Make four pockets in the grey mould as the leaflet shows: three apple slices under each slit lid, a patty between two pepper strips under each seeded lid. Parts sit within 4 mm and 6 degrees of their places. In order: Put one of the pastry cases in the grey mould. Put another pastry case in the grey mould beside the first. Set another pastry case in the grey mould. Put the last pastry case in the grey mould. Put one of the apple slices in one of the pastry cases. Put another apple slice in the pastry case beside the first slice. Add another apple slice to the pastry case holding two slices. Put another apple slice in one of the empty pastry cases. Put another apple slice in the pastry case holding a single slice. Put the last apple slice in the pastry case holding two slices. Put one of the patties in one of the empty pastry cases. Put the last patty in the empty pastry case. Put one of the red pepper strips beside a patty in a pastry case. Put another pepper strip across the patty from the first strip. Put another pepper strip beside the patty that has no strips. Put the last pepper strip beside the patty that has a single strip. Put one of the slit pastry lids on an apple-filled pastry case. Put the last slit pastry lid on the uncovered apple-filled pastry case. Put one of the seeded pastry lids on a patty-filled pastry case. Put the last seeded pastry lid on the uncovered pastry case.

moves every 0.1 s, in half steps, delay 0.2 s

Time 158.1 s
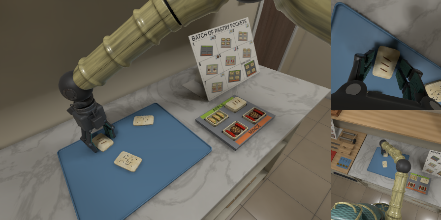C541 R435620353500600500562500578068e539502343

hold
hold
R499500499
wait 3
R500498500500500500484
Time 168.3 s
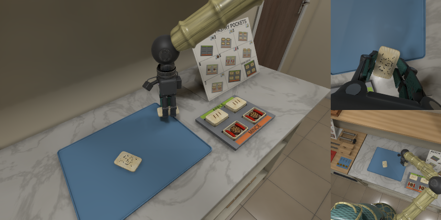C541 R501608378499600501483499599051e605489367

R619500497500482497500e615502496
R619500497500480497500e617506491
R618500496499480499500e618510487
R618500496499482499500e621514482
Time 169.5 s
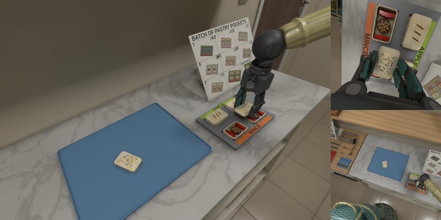C541 R577609377499600500444499583051e684501354

R507502499
hold
hold
R500510500
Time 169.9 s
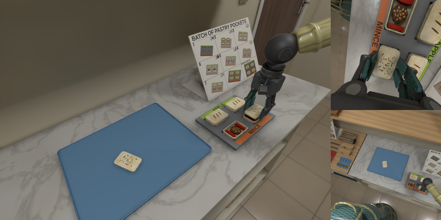C541 R584612376500600500441500580051e691505351

R501518501
R500518500
R500510500
R499504499
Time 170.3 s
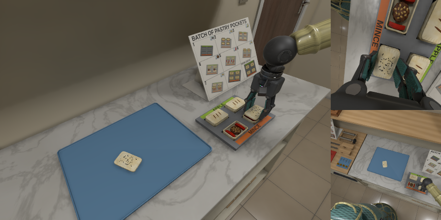C541 R584614376500600500441500580051e691505352

hold
hold
hold
R500500500500500500516
hold
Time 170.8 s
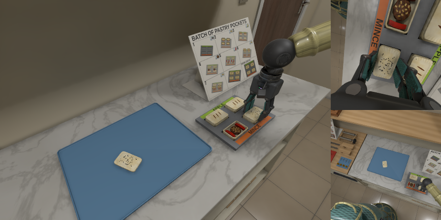C541 R584615377500600500441500580052e690505352

hold
hold
R499490499e509506498
R499476499
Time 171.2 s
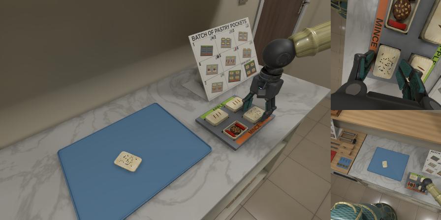C541 R584615377500600500441500580068e690505352

R483470491500504500500
R453474481500510500500
R419482471500518500500
R398490463500524500500e391444537
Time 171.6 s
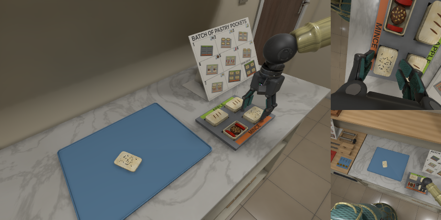C541 R582611375500600500442500582068e690505352

R389496458500528500500e378450538
R387498456499530501500e372454532
R387500456499530501500e370460526
R387498456499530501500e372464519
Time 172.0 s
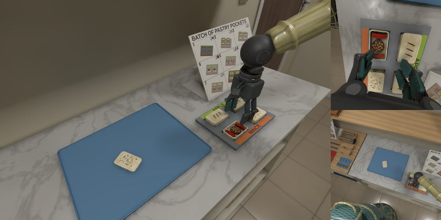C541 R560609368501600501459500591068e668492359

R385498456500530503500e371470512
R386500458500530503500e372476505
R387500456499528501500e374480501
R386498458499530501500e377482496
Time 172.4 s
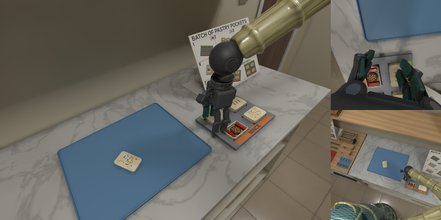C541 R536609358501600501480500598068e639484363

R387500456500530503500e379486489
R387500456500530503500e382490483
R387498456500528503500e385494480
R386498458499530501500e386498476
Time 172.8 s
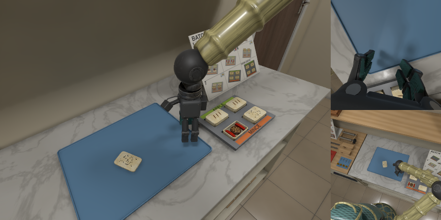C541 R512609349501600500502500600068e611480362

R386500458499530501500e388502472
R386500458501530501500e391506467
R389500458501530501500e397508464
R393504460500530503500e401512463
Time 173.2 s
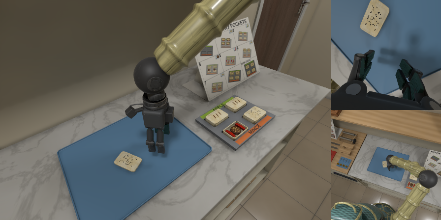C541 R488609340501600500524500597068e586479357

R410510466500524503500e415514466
R435516476500516500500e435516476
R461514487500510500500e461514487
R483508496
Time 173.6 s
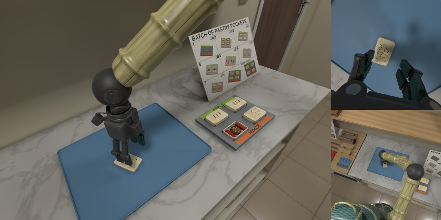C541 R467611332501600500542500591068e565482349

hold
R500498500500500503500
hold
hold
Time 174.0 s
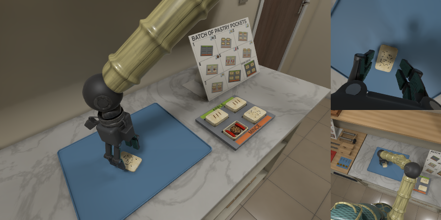C541 R463612331500600500545500589068e559484347

R500518500
R501536501
R501538501
R500528500
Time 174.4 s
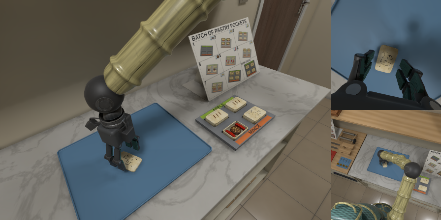C541 R463615331500600500545500590068e559484347

R500516500
R500508500
hold
hold
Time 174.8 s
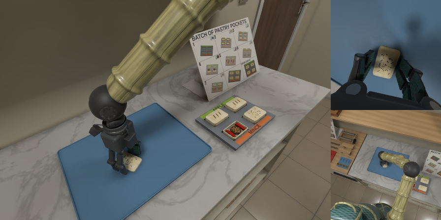C541 R463620331500600500545500589068e556487348

hold
R499500499500500500484
hold
R500500500
hold
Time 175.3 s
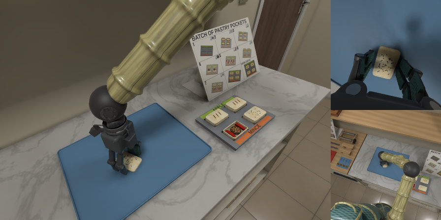C541 R463620331500600500545500589063e556487348

hold
hold
R501478499e510492502
R506458500e520480501
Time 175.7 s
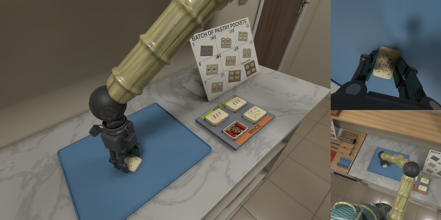C541 R463620331500600500545500589052e556487348

R525448507500492500500e541472506
R550452514500482500500e561472517
R580466522500472500500e585476528
R602480529500466500500e600482536
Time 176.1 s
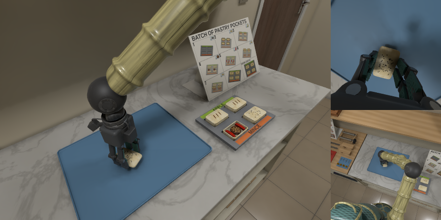C541 R465613332500600500543500590052e561483348

R613492529501462499500e607490538
R615496531501462499500e609494536
R613502532499464499500e609502533
R613500532499464499500e613504529
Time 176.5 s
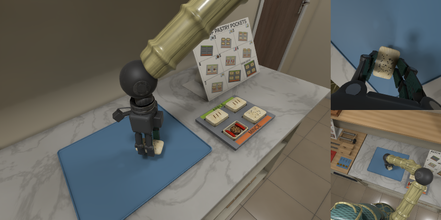C541 R486608338499600501520500598052e582479355

R615502531500464497500e616508524
R615500531501462499500e619510518
R613500532501462499500e623514513
R613500532500464497500e627518509
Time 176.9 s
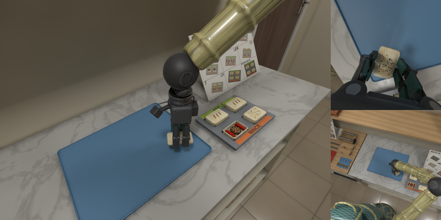C541 R510608344499600500493500600052e607480362

R615500531500464497500e629522502
R615500531500462497500e632526496
R609504531501462499500e628530492
R602510529501466499500e617534489
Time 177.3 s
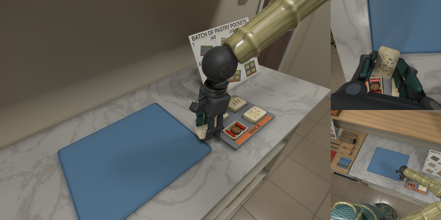C541 R535608351499600500465500594052e635483363

R580516522500474497500e588532490
R553520514500484497500
R525514507500492497500
hold
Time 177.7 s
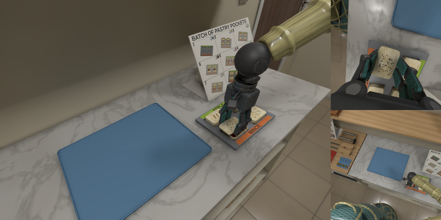C541 R556610357499600500443499582052e660491361

hold
hold
R499508501
R499516501
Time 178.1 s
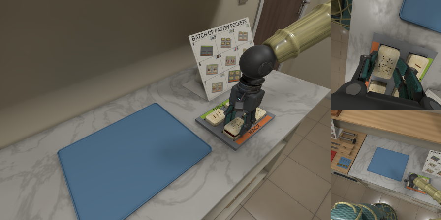C541 R559612358500600500440500580052e663492361

R500516500
R500510500
hold
hold
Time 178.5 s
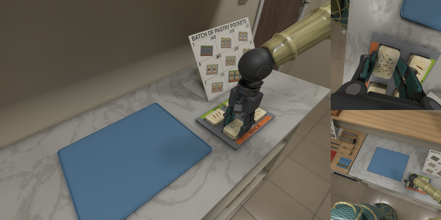C541 R559614358500600500441500580052e662493362

hold
R500500500500500500516
hold
hold
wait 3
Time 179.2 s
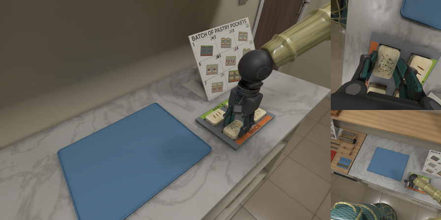C541 R559615358500600500441500580052e661493362

hold
hold
R499488499
R499470499
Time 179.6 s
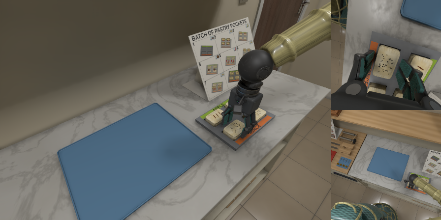C541 R559615358500600500441500580068e661493362

R503446506e528488483
R503426519e536488478
R507416534e541486474
R509418546e539488475
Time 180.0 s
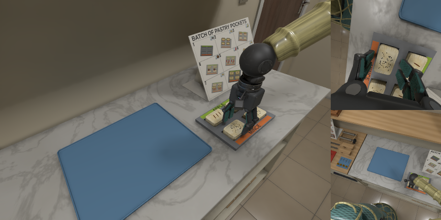C541 R560609359500600500441500581068e664491360

R510422556e532492479
R511430557e525494483
R510442553e516496488
R508456541
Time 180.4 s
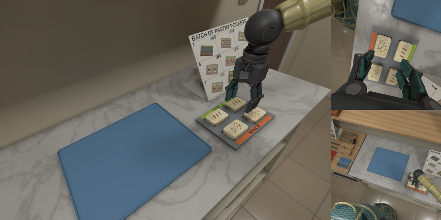C541 R561591368500600500441500580068e673489355

R504474526
R501490513
R500498503
hold
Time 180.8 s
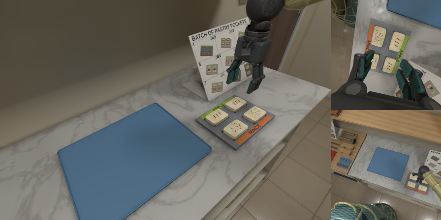C541 R563581377500600499441500580068e676489353

hold
hold
hold
hold
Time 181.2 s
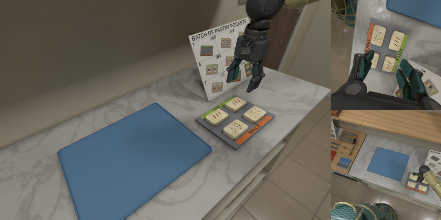C541 R564581378500600500441500580068e676489352

hold
hold
hold
hold
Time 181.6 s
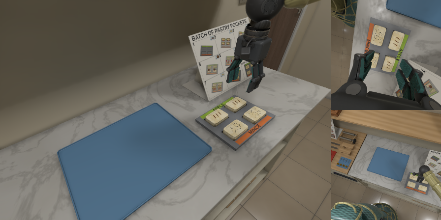C541 R564581378500600500441500580068e676488352

done
